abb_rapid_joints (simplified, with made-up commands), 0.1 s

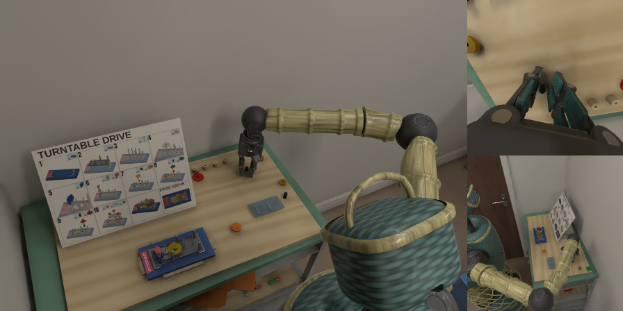R joints 105 39 76 104 -80 -82 -90, 737 -111 45, 0 1 -100, 45 89 1, 22. Torso joints 483. Camera -80 359 1059, 63 -32 -71, -37 -92 8
MoveAbsJ [104.7,38.8,75.8,103.5,-79.9,-82.4,-90.4], v10, fine, tool0;
g_MoveTo 21.5;
Set_torso [483.3];

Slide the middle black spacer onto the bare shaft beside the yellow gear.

MoveAbsJ [104.6,38.8,75.7,103.6,-80.1,-82.2,-90.4], v30, fine, tool0;
